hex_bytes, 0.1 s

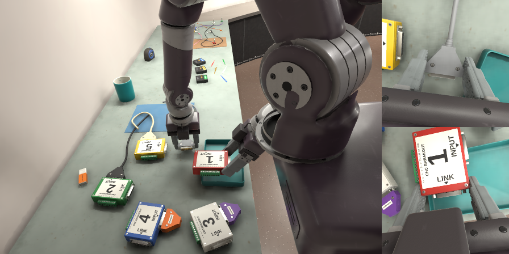R 55 492 477, -59 80 5, 12 3 99, 69. L -65 518 593, -1 98 22, 100 1 0, 54. Camera 555, -6 61 79, 100 10 0

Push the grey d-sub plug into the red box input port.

8AD7F388B8008008005E37D97C67B080080E84887F
